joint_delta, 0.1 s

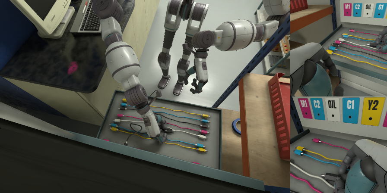R joints 71 8 -90 55 87 -24 24, 765 228 800, -24 50 -83, 91 42 -1, 5, tips 25 40 133, 26 77 135, 9 54 93. L joints 7 45 -35 129 -9 -83 115, 494 239 843, 38 -25 -89, -57 -82 -1, 17, tips 24 -32 133, 25 -84 135, 9 -55 93. Torso joints 554. Base. Camera 947 270 1539, -38 -28 -88, -48 88 -7

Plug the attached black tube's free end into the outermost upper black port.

R497496503492506499489499t500501501i500500500m500500500 L500500500499501501500500t500500500i500500500m500500500 B500500500
